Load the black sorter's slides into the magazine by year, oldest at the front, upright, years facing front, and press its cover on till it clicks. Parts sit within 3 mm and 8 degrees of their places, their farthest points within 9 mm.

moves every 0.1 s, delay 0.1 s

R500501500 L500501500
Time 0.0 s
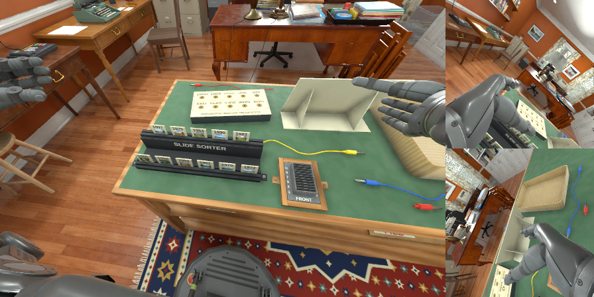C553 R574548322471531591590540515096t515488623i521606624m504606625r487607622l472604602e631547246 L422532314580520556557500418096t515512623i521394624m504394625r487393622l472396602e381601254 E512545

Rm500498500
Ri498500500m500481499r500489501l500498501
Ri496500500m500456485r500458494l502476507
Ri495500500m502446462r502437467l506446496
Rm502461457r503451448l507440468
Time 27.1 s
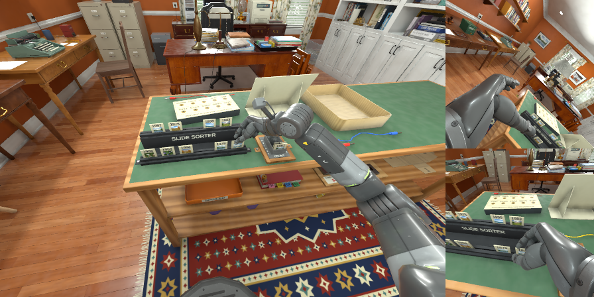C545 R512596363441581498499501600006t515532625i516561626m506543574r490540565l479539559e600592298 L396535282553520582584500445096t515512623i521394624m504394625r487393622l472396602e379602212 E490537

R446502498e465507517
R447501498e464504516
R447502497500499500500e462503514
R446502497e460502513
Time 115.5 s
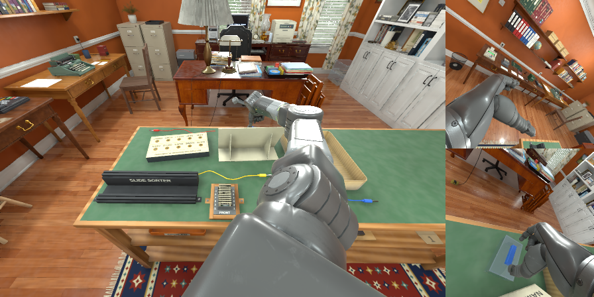C543 R543634448500600500543500590042t515508624i515585626m507544574r490540566l478539560e559570357 L379538205480520596598500520096t515512623i521394624m504394625r487393622l472396602e419604143 E445543

R498515504
R499512505
hold
hold
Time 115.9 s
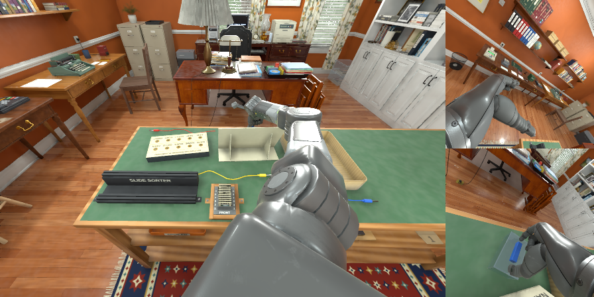C543 R543639447500600500540500592042t515508624i515585626m507544574r490540566l478539560e559571357 L379538205480520596598500520096t515512623i521394624m504394625r487393622l472396602e419604143 E445543

hold
Rt500506500i500496500
hold
Rt500505500i500496500
Rt500504500i500495500
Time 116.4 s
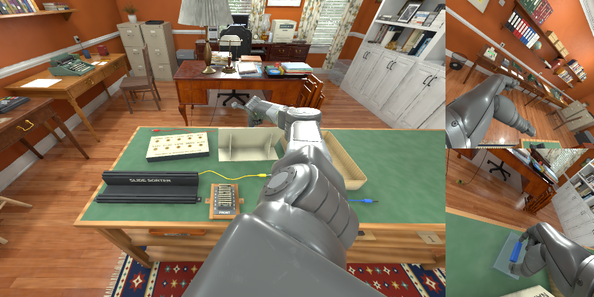C543 R543639447500600500540500592035t515513624i515581626m507544574r490540566l478539560e559571357 L379538205480520596598500520096t515512623i521394624m504394625r487393622l472396602e419604143 E445543

Rt500503500i500495500
Rt500503500i500495500
Rt501500500i500498500
Rt501507500i501492499m500500499r500500499l501501499
Rt501514498i502486497m500500497r500500497l501500497
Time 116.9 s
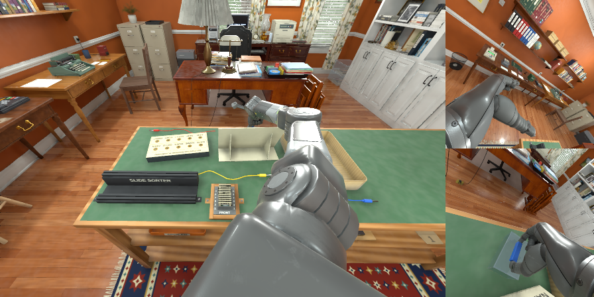C543 R543639447500600500540500592031t515515624i515577626m507544574r490540566l478539560e559571357 L379538205480520596598500520096t515512623i521394624m504394625r487393622l472396602e419604143 E445543

Rt501518497i502483496l501500497
R500497506m500500497r500500497l501500497
R500486505t501518497i502482497m500500497r500500497l501500497
R497473505m500500497
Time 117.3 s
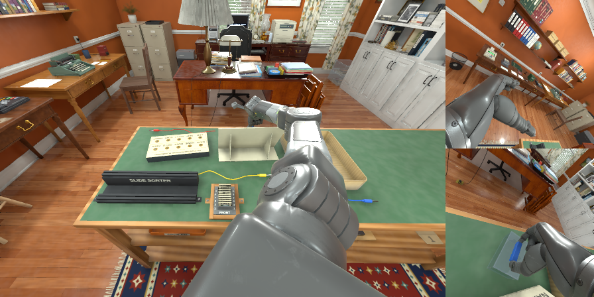C543 R542639447500600500540500592029t515516624i515576625m507544571r490540563l479539556e559571357 L379538205480520596598500520096t515512623i521394624m504394625r487393622l472396602e419604143 E445543

R490464504500499500500m500500497r500500497l500500498
R475467503500497500500
R459478502500496500500m500500497r500501497l500501498
R448488502499495500500
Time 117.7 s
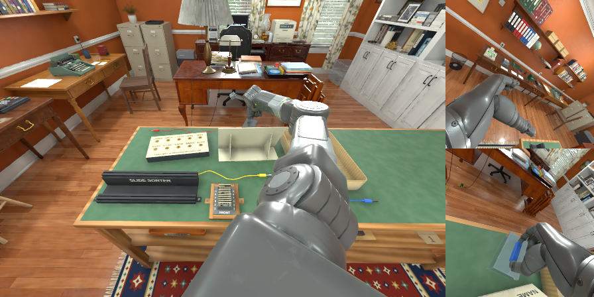C543 R538625447500600500538500592029t515516624i516575625m507544567r490540559l479539554e561566357 L379538205480520596598500520096t515512623i521394624m504394625r487393622l472396602e419604143 E445543

R443493502499494500500m500500497
R443494502500494500500m500501498r500501499l500501499
R444494501500494500500
R444494501500495500500
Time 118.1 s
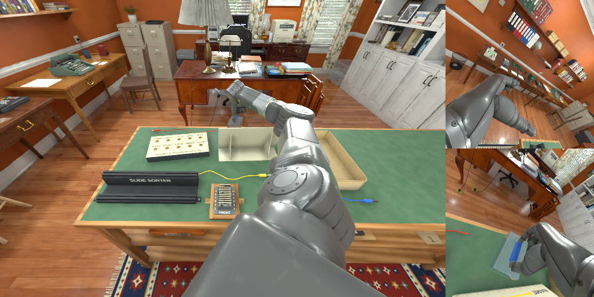C543 R515620446500600500531500595029t515516624i516575625m507544564r490541557l479540552e551571360 L379538205480520596598500520096t515512623i521394624m504394625r487393622l472396602e419604143 E445543

R443494501500495500500r500501499l500501499
R443495499500494500500
R444495493500493500500
R450495483500493500500
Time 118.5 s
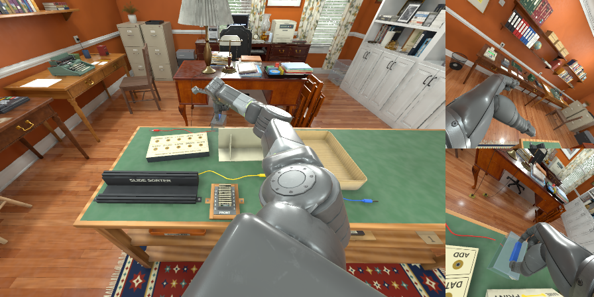C543 R492617444500600500523500597029t515516624i516575625m507545563r490542556l478542551e536574362 L379538205480520596598500520096t515512623i521394624m504394625r487393622l472396602e419604143 E445543

R456495472500492501500
R467496461500492500500
R478497453500493500500
R488498448499493500500 L499500503
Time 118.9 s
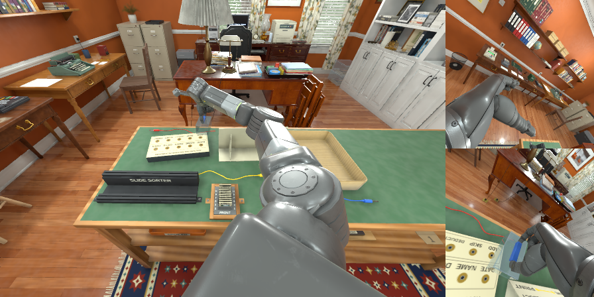C543 R474614432500600500512500599029t515516624i516575626m507545563r490542556l478542551e533575362 L379538205480520596598500520096t515512623i521394624m504394625r487393622l472396602e420604143 E445543

R494499447499493500500
R499500445499493500500
R504500445499494500500
R511500447498494500500
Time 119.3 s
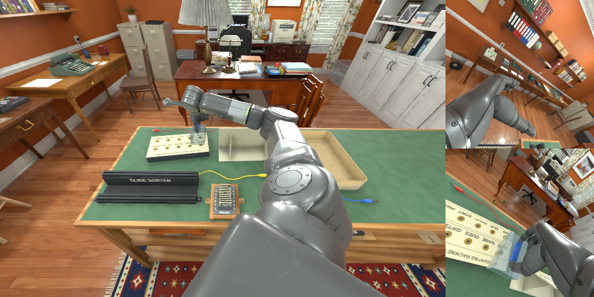C543 R471613409500600501502499600029t515516624i516575626m507545563r490542556l478542551e544574361 L379538205480520596598500520096t515512623i521394624m504394625r487393622l472396602e419604143 E445543

R517499448498494500500
R520499453499495500500
R520499461499496500500
R517500472499497500500
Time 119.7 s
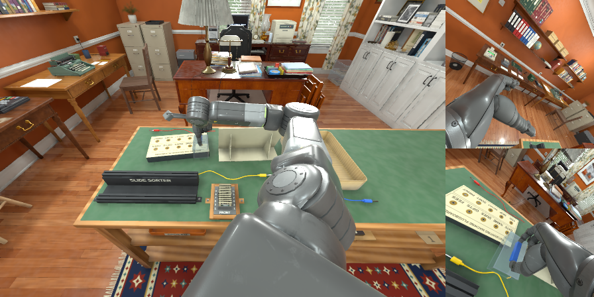C543 R477612387500600501494499600029t515516624i516575626m507545563r490542556l478542551e557568358 L379538205480520596598500520096t515512623i521394624m504394625r487393622l472396602e419604143 E445543

R511501483499498500500
R505502492
hold
hold
